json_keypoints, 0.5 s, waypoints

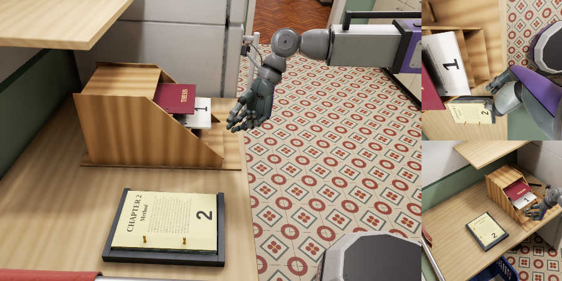R 709 238 140, 38 85 -35, -14 -32 -94, 17, tips 15 32 122, 24 64 123, 6 64 123, -8 32 77, -19 33 69. Base. Camera 530 846 576, 28 -73 -62, -92 -39 4
{"arm": {"points": [662.9, 135.2, 182.8, 711.3, 243.7, 157.6, 706.0, 231.7, 123.0], "thumb": [14.5, 31.8, 122.2], "index": [24.0, 63.7, 123.0], "middle": [6.3, 64.0, 122.9], "ring": [-8.3, 31.7, 77.3], "little": [-18.6, 32.6, 69.4]}, "base": [0.0, 0.0, 0.000]}

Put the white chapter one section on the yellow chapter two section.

{"arm": {"points": [729.7, 45.2, 175.4, 779.3, 153.6, 152.2, 774.2, 142.2, 117.3], "thumb": [14.2, 32.1, 122.1], "index": [23.5, 64.4, 123.3], "middle": [6.3, 64.5, 123.1], "ring": [-8.3, 31.5, 78.0], "little": [-18.0, 32.6, 70.3]}}
